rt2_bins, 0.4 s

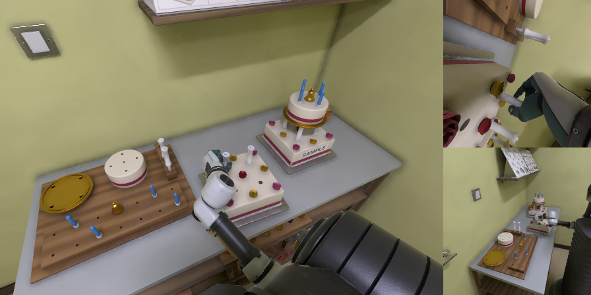R 437 -405 144, 19 -88 -44, 97 25 -8, 11, tips 16 27 125, 15 61 126, 6 45 63, -10 43 56, -22 42 50. Base. Head -41 44. Camera 52 -58 717, 54 -47 -69, -66 -76 0

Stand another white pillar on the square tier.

0 128 128 128 128 128 128 196 127 126 128 128 135 128 128 127 136 128 126 135 129 126 134 128 128 128 128 128
